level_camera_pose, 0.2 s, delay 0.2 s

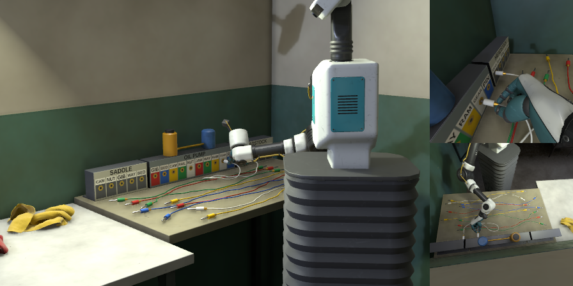R 65 572 2430, -47 72 51, 73 0 68, 0, tips 14 38 124, 16 56 125, 7 43 74, -10 40 66, -22 39 59. Base. Camera 1442, 0 20 98, 100 1 0
R516643857453572551573500568000t500500500i500500500m500500500r500500500l500500500 B500500500

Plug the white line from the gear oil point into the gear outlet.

R514643859453572551573500568000t502508498i501492498m500500495r500500495l501500496
